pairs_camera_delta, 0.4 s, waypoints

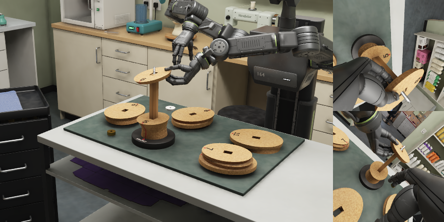R 68 -194 1799, -2 93 36, -59 28 -76, 81, tips 13 -11 103, 20 89 104, 5 89 105, -8 33 56, -18 33 50. L 3 -130 1620, -100 -8 -5, 9 -98 -19, 12, tips 13 -25 105, 18 -52 105, 3 -49 105, -10 -46 103, -24 -46 92. Base. Camera 1591, 2 -93 -36

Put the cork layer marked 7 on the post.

R: position x=-1 y=+0 z=+0 thumb thumb_x=+0 thumb_y=-1 thumb_z=-1 index index_x=+0 index_y=+0 index_z=+1 ring ring_x=+0 ring_y=+0 ring_z=+0 little little_x=+0 little_y=+0 little_z=+0 | L: position x=-2 y=+48 z=+18 grip=+24 thumb thumb_x=+0 thumb_y=+13 thumb_z=-1 index index_x=+0 index_y=-16 index_z=+0 middle middle_x=+0 middle_y=-15 middle_z=+0 ring ring_x=+0 ring_y=-18 ring_z=+0 little little_x=+0 little_y=-18 little_z=+0 | base forward=+0 left=+0 turn_left=+0.0
